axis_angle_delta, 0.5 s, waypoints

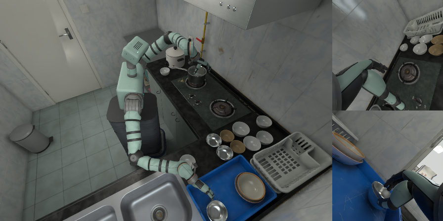R 467 -715 88, 39 -38 -84, 53 -65 54, 30, tips 13 17 104, 18 60 105, 3 60 105. L 530 -25 403, 0 0 -100, -100 0 0, 81, tips 13 10 103, 18 -89 104, 3 -90 105. Base. Camera 270 -892 1061, 0 64 -77, 100 -5 -5

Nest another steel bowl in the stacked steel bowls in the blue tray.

right position: 2.9 19.0 1.5; rotation: -0.01 0.10 0.99 27.4; gripper: 2.9; thumb: 0.0 0.1 0.0; index: 0.0 0.0 0.0; middle: 0.0 0.0 0.0
left position: 0.0 0.0 0.0
base: 0.0 0.0 0.0
